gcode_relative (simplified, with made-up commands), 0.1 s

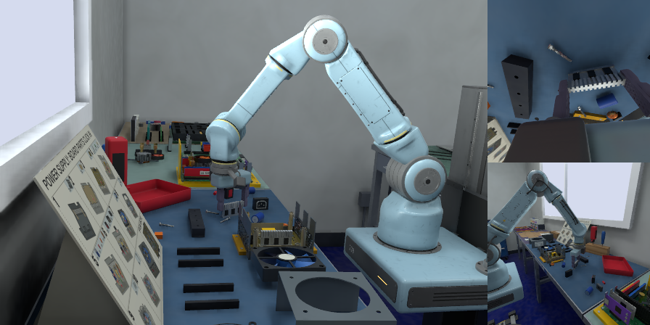R 523 -117 33, 0 0 -100, -87 -49 0, 68. Base. Camera 693 1067 411, -18 -96 -21, -98 17 6

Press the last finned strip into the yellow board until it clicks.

G91 G1 X0.0 Y0.0 Z0.0 A0.0 B0.0 C0.0 S58.9
